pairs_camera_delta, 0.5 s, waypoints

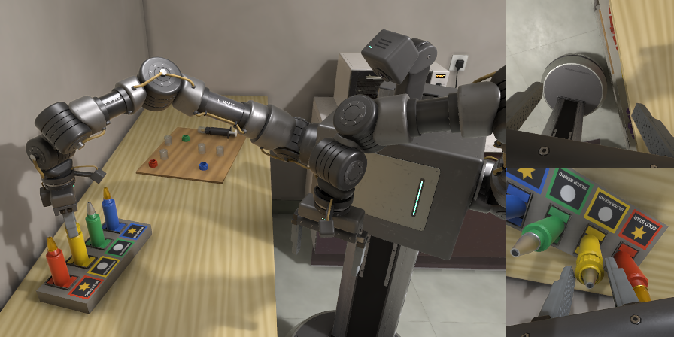R -434 139 951, -1 87 49, 43 45 -78, 38. L 141 173 771, -1 87 49, -87 -25 43, 110. Base. Camera 742, 1 -87 -49

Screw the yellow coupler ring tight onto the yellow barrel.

R: position x=-1 y=+0 z=+0 rotation rx=+0.2 ry=-20.1 rz=-11.2 grip=+5 | L: position x=+0 y=+0 z=+0 | base forward=+0 left=+0 turn_left=+0.0
